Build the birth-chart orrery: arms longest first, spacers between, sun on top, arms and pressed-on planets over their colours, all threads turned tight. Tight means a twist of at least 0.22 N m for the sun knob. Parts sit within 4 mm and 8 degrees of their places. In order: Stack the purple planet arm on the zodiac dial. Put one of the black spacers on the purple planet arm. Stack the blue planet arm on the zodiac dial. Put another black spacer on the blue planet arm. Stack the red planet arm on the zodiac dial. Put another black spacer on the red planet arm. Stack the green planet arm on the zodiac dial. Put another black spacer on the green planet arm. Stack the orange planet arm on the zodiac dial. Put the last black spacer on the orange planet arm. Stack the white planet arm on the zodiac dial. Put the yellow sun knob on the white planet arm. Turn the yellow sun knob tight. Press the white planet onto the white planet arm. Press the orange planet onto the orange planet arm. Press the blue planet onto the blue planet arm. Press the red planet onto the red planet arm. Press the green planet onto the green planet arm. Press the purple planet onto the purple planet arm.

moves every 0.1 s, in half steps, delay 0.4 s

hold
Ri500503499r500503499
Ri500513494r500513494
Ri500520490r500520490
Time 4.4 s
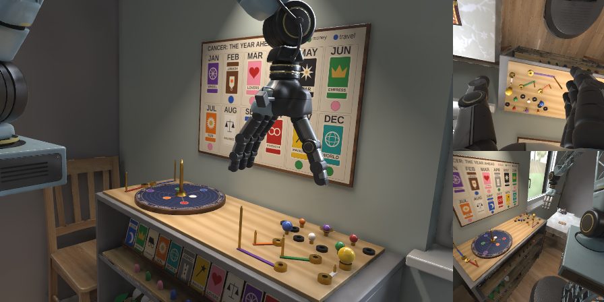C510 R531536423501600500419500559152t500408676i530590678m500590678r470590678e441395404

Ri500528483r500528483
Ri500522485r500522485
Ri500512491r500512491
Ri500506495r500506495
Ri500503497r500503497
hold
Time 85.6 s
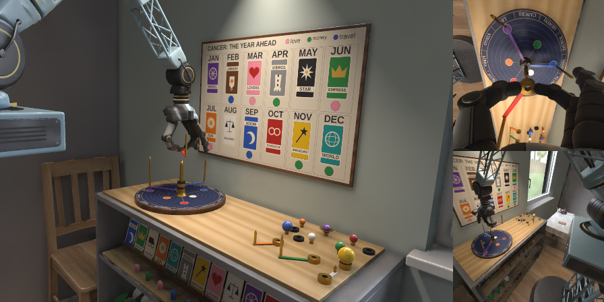C510 R461555569504600505570494571022t500475657i530594676m500520659r470595676e409401503

hold
hold
hold
R498516499
R498532499501500498500
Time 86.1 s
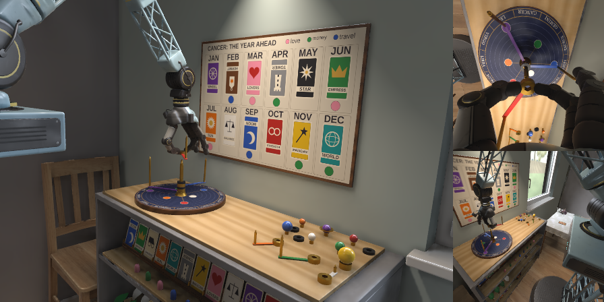C510 R461557568504600505570494571022t500475657i530594676m500520659r470595676e410402504

R500540500
R500534500
R501532498
R500532500
R500540500
R499550502
R499560502
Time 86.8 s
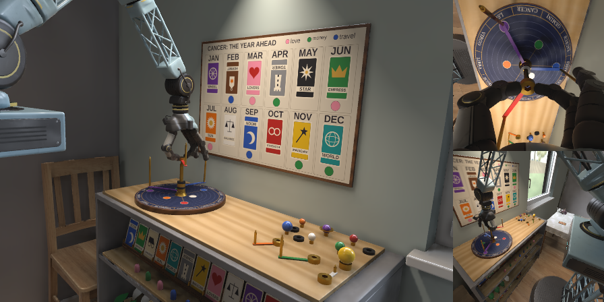C510 R461564568505600505570493571022t500475657i530594676m500520659r470595676e412407507

R499562502t500519488m500473485
R499550502
R499534502
R499520502
R499512502
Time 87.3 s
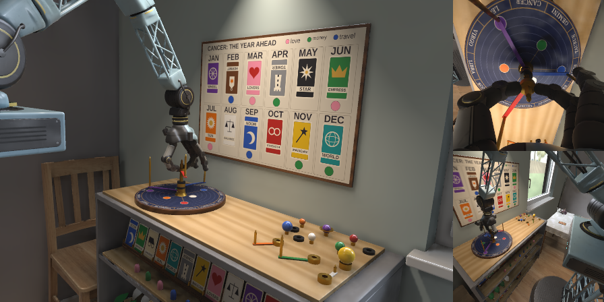C510 R461576568505600505570493571022t500475657i530594676m500520659r470595676e416415513

hold
hold
R499502502t500515492m500479490
R499502502500498500500t500505497m500492497
Rt500499500m500499500
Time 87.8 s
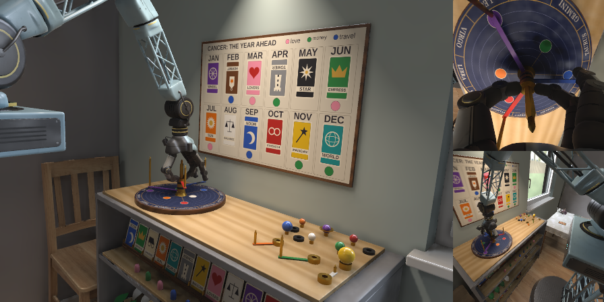C510 R461583568505600505570493571022t500475657i530594676m500520659r470595676e417418514

R499502502500500500500m500499500
Rt500499500m500501500
R500496500
R500472500t500497500m500502500
R500444500t500494500i500510495m500506499r500510495
R500420497i500517491m500506500r500517491
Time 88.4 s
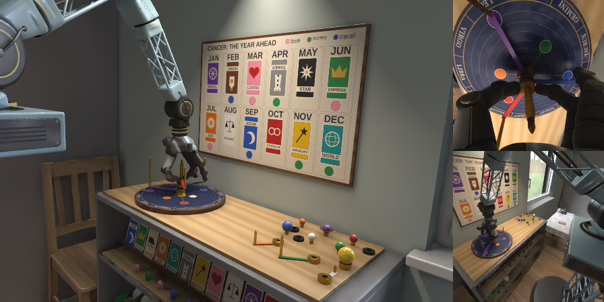C510 R461584569505600506570493571025t500473657i530594676m500522660r470595676e417418514

R503412497t500498500i500517491m500504500r500517490
R512412492497496500500i500516489r500516489
R528424482496490499500i500514489r500514489
R555460463495478496500t500501501i500511491r500511492
R580496447494470495500
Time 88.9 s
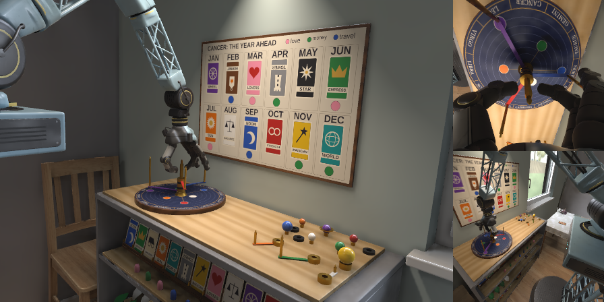C510 R461569568505600506570492571036t500468657i530609669m500528660r470609669e414409509

R592522439492466493500i500503498r500503498
R593528438494466492500i500502499
R590530438495466493500i500501499
R590530438495466493500e560518483
R593530438495466490500
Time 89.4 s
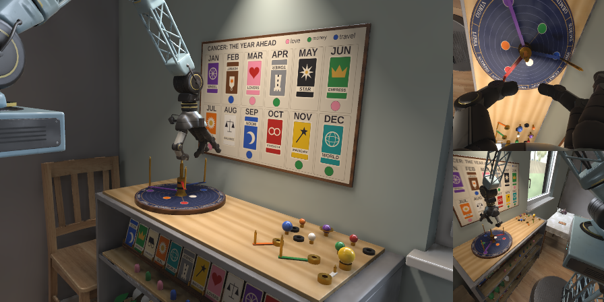C510 R476561559508600503554493584035t500469658i530623658m500528660r470624657e420404501

R589530439496466489500r500501499
R589530437498466490500i500503497
R592530436498466490500i500503497
R593530438498466490500i500503497
R589530439498464490500i500506495
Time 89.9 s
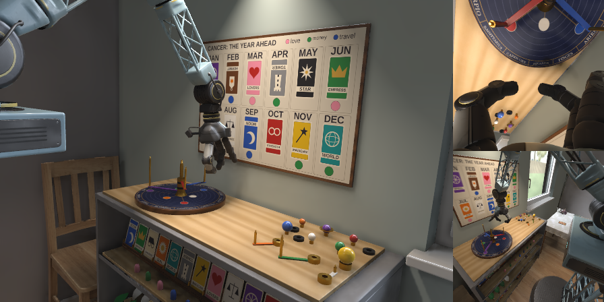C510 R497568545514599502529494596035t500469658i530620661m500528660r470624658e433407498

R590528438501466490500i500507494
R592528439501466490500i500508493
R592530436501466490500i500503497
R590530438501466490500
R590528438503466490500
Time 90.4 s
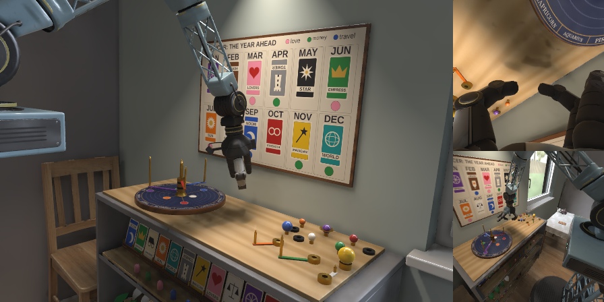C510 R523577528521598506494495600035t500469658i530622660m500528660r470623658e455414485

R590528438503466490500
R581526443505470491500
R569522454504474493500
R548516465502482494500
R531510479503488497500
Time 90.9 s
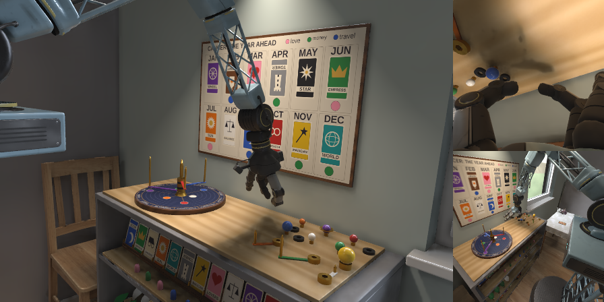C510 R547584512526595514464496593035t500469658i530624657m500528660r470623658e475422466

R515506489503494497500
R508502494501496498500
R503500497
hold
R500500500
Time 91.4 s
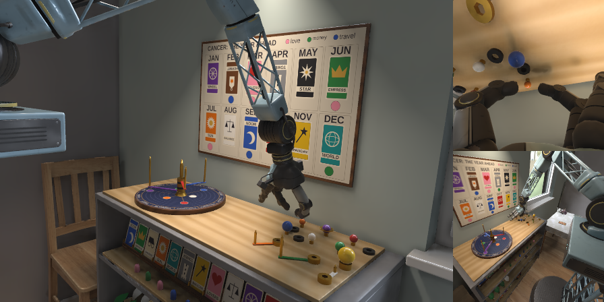C510 R559588504528594520450496587035t500469658i530624657m500528660r470623658e486428451

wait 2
R501516496500492500500
R502532494500484500500
R504552493500484500500
R500556497500490500500
R498548499
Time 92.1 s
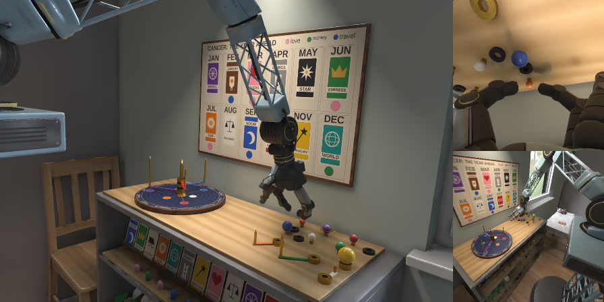C510 R559588504528594520449496586035t500469658i530624657m500528660r470623658e486428450

R500530500501498498500
R498518499
R498510499
hold
hold
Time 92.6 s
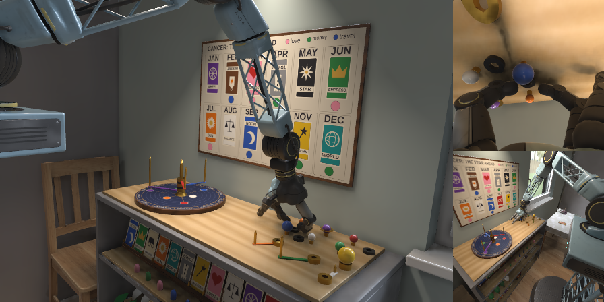C510 R559600503526594523441497581035t500469658i530624657m500528660r470623658e492439447

hold
Rt500503500m500497500
R497502500t500504500m500495500
R499500502
Rt500503501m500495500
R500500500t500503501m500495500
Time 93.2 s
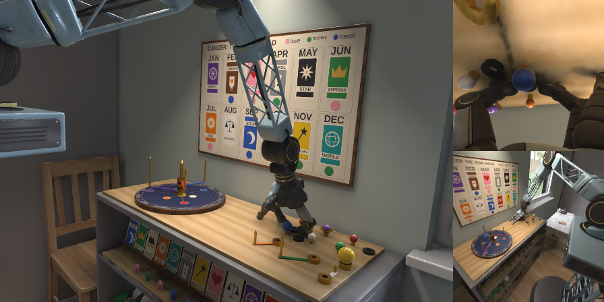C510 R560601503526594523441496581034t500470657i530625656m500527660r470623658e492439447

Rt500498500m500499500
Rt500500499i500497502m500497498r500500499
Rt500501499i500493506m500496498r500496503
Ri500493506r500494505
R500500500t500503499i500493506m500496499r500496503
R500492500t500504499i500492506m500496499r500498501
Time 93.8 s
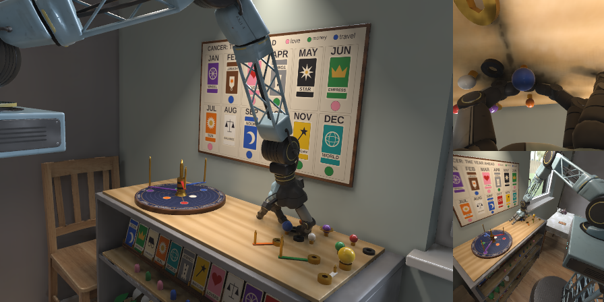C510 R559601503526594523441496581026t500473657i530625657m500522660r470623659e492439447

R500480500r500499500
R500464500i500492506m500495498r500500499
R499458502i500492505m500496499r500502499
R499464502t500502499i500493505m500497499r500505496
R500474500r500507495
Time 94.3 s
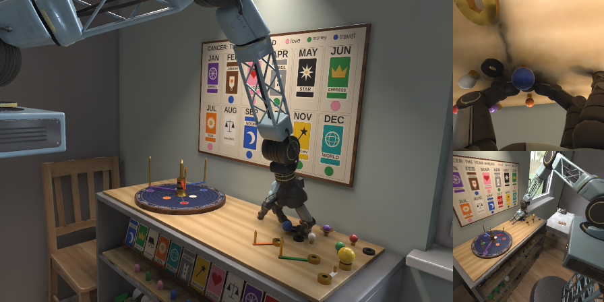C510 R559599503526594523441496581024t500474658i530617662m500521660r470610669e492438446

R500486500r500507495
R500490500r500507495
R500496500
Ri500501500r500504497
hold
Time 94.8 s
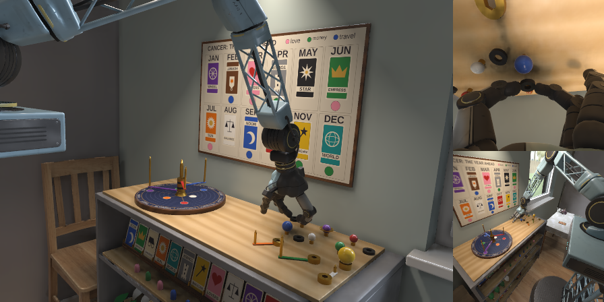C510 R559592503526594523441496581024t500474658i530609668m500521660r470609669e490432445

hold
R477490515500504500500
R451482532500506500500
R427472551500508500500
R415470556497510500500
R411468561498512499500t500503499i500499500m500496499r500499501
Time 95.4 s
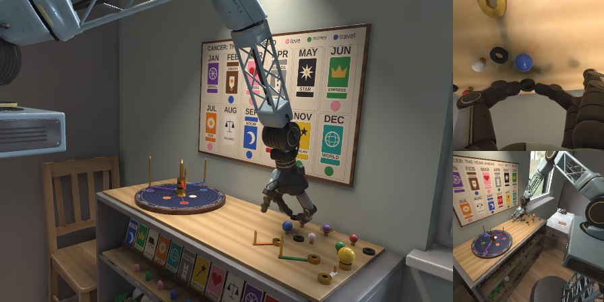C510 R559591503526594523441496581024t500474658i530610668m500521660r470616664e489431446

R408468564500512500500i500498501m500495498r500497502
R410466562499510502500i500496503r500496503
R409466559499510502500t500504498i500493504m500494497r500496503
R409468559499512502500i500493504r500494504
R410468562498512499500m500493497r500496503
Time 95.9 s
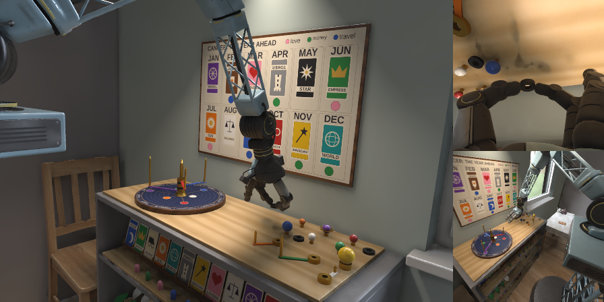C510 R540584516528594521448496585024t500474658i530609669m500521660r470616665e472418467

R411466561498510499500i500495502
R410466562500510500500i500495502r500497502
R409466559499512502500i500495502r500499501
R411468561499512502500
R410468562498510499500i500497501
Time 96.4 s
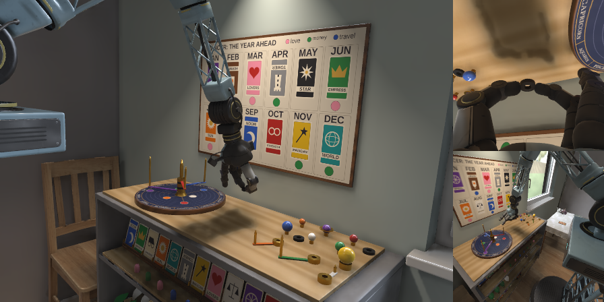C510 R517576531530594518457496590024t500474658i530602673m500521660r470609669e449409486

R411468561498510499500e388486551
R411468561500510500500e388488544
R411468561500512500500e393490535
R411468561500512500500e394494528
R411468561498510499500e398496523
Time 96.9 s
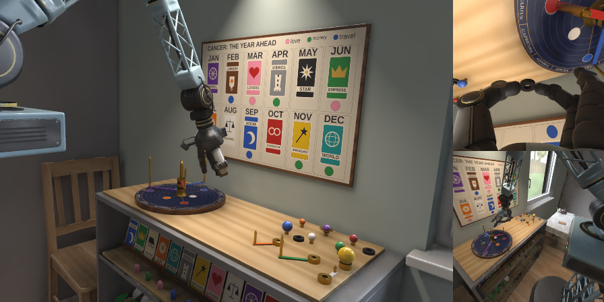C510 R493567547531594515465496594024t500474658i530595676m500521660r470607671e423403499

R419472554497510500500e411498518
R432476545499508502500e427500514
R455484530500506500500e451500508
R472490521i500501500m500494498e469500505
R485496511t500503499i500505498m500496499r500504497
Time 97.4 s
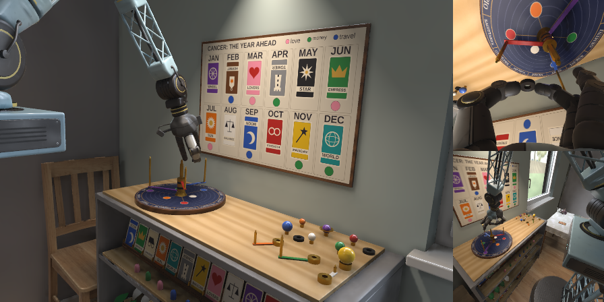C510 R473560560532594513474496596024t500474658i530594676m500521660r470607671e401401505

R492498506i500509496r500506495
Ri500510495r500508494
Ri500509495
R501498498500502500500
Ri500505497r500507495
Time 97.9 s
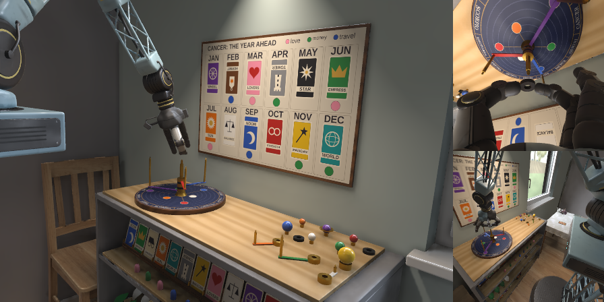C510 R461556568533594511478496598024t500474658i530596676m500521661r470607671e389401507

R500500500
hold
R500500500
hold
R498502499
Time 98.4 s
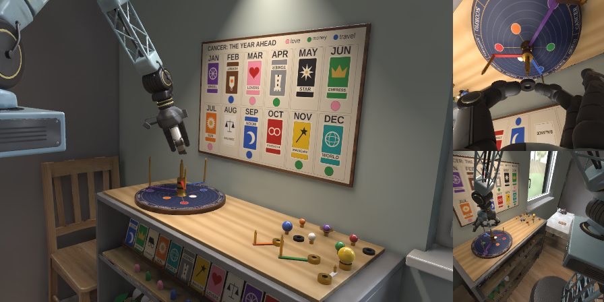C510 R461556568533594510479497598024t500474658i530608669m500521661r470612668e389401507

R498516499
R497530497
R497536497
R498534499
R498532499
R500532500
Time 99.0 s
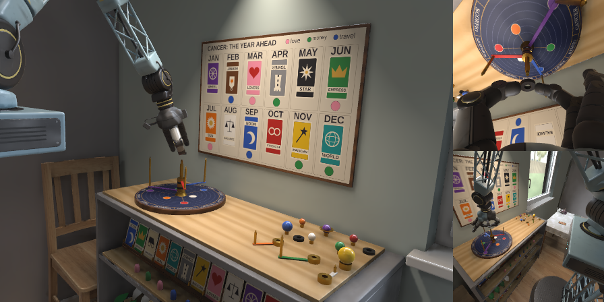C510 R461558568533594510479497598024t500474658i530610668m500521661r470615665e389403509

R500536500
R500542500
R500548500
R500552500
R500544500
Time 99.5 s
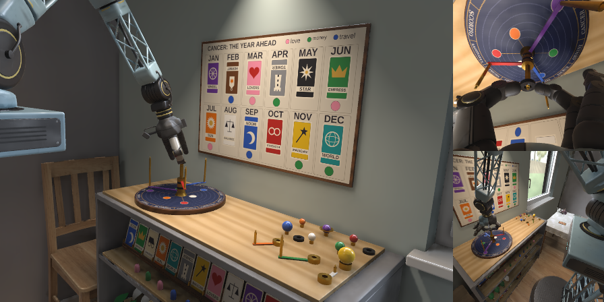C510 R460567568533594510479497598024t500474658i530610668m500521661r470615665e390408513

R500532500
R500516500
R500510500
hold
hold
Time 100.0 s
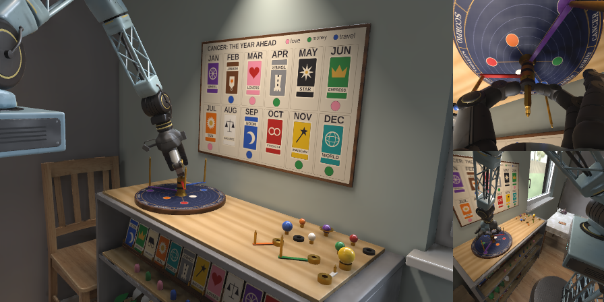C510 R460578568533594510479497598024t500474658i530610668m500521661r470615665e392416519

hold
Rt500501499m500498499
R500502497499498502500t500501500m500499500r500501500
Rt500499500m500501500
R501500498500500500500
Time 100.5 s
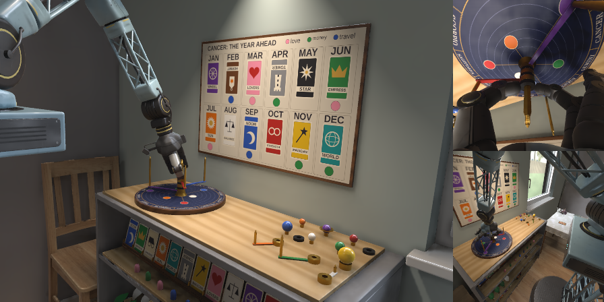C510 R460580568533594511479496598024t500474658i530610668m500521660r470615665e392417519

R500500500t500498500m500502500r500500501
R500496500t500498500m500502500r500500501
R500472500t500495500i500501499m500506500r500500501
R501444498t500496500i500508495m500506500r500505496
R500420500t500498500i500511492r500508494
R503412497i500511492m500502500r500505495
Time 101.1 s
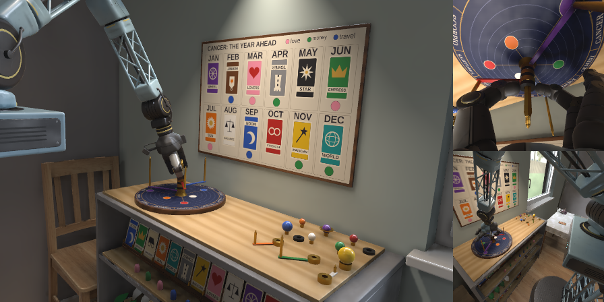C510 R460580568533594510479497598026t500473658i530610668m500522660r470616665e393417519

R515418486499504502500r500505495
R530432465499508504500r500505496
R552464442498514506500i500505496r500503497
R568496427498516506500r500503497
R576518418496518507500r500505496
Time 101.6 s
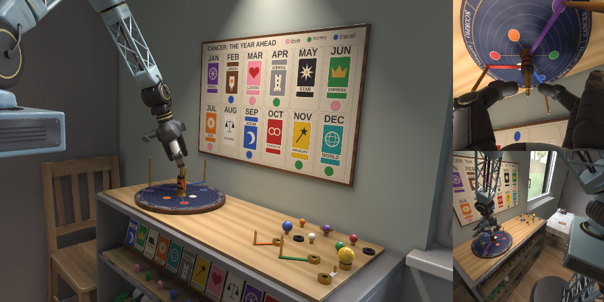C510 R460564568533594511479496598036t500469658i530619662m500528660r470618663e391404510

R574522416499518507500r500507494e574502482
R576522415499518507500e576504479
R576522415499518507500e579504476
R575522416499518507500r500503497e584506472
R575522416501518508500e583508471
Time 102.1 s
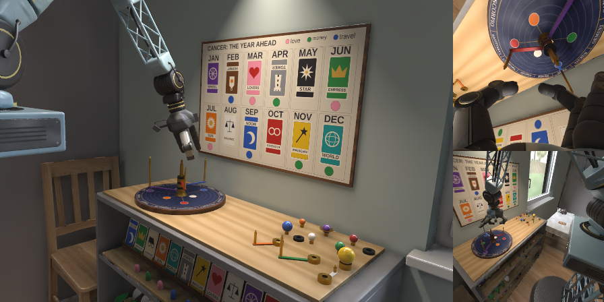C510 R475559551529596505491497600036t500469658i530624657m500528660r470619662e406400503

R573522415501518508500r500503497e584510467
R575522416501518508500
R576522415499518507500r500504496
R576522415499518507500
R575522416501518508500
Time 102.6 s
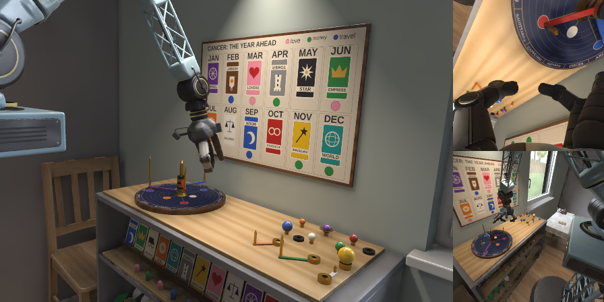C510 R493564532524597501506497600036t500469658i530625657m500528660r470622659e422401497

R575522416502518507500r500504496
R576522415502518507500
R575522416502518507500
R575522416502518507500
R574524414502518507500
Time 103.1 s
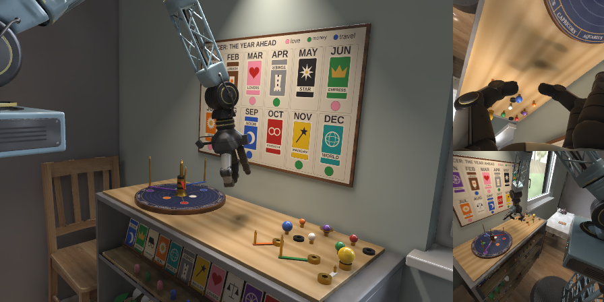C510 R514571508516599498523499597036t500469658i530625657m500528660r470622660e447406484

R576522415502518507500
R575522416502518507500e561536450
R575520416503518505500e558536447
R573522415503518505500e558540445
R574522414503518505500e558542442
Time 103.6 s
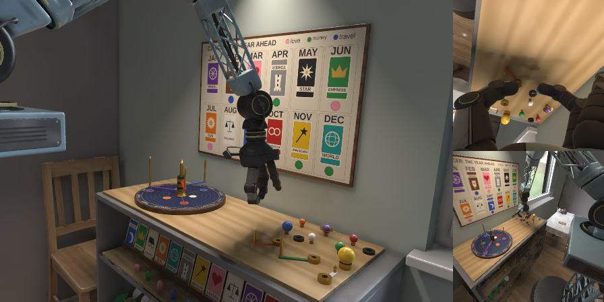C510 R533577487509600497539499592036t500469658i530625657m500528660r470622660e466413470

R575524416503518505500e554544443
R567522425503516505500e549544450
R553522438505514504500
R537520458503508503500
R520520477500506500500
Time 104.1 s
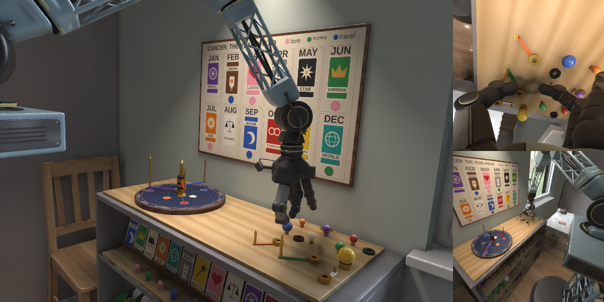C510 R550582467503600498552500586036t500469658i530625657m500528660r470622660e478421460

R508514494
R501508498
hold
hold
R499500502
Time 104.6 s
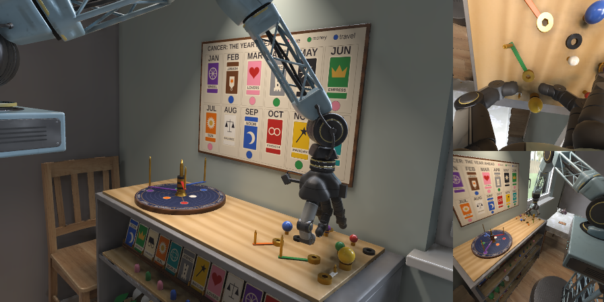C510 R562587454499600500560500580036t500469658i530625657m500528660r470622660e487430450

hold
hold
hold
R502524501
R503546503502498501500
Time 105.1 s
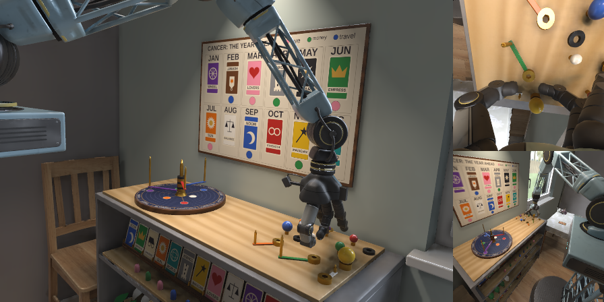C510 R563589453500600500561500579036t500469658i530625657m500528660r470622660e488431450

R502558501
R500552500
R499538502501500498500
R499526502
R500514500r500502498
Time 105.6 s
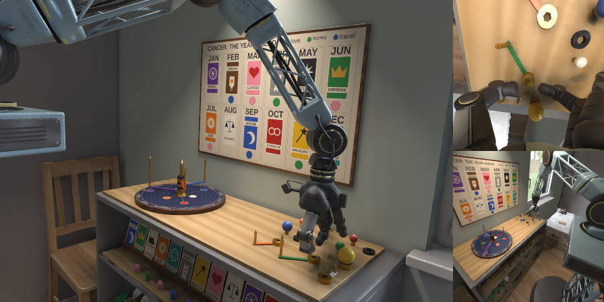C510 R563595454499600500560500580036t500469658i530625657m500528660r470622660e489435450

R498510499r500503498
Rr500504496
Rr500505495
Rr500501499
Rr500498502
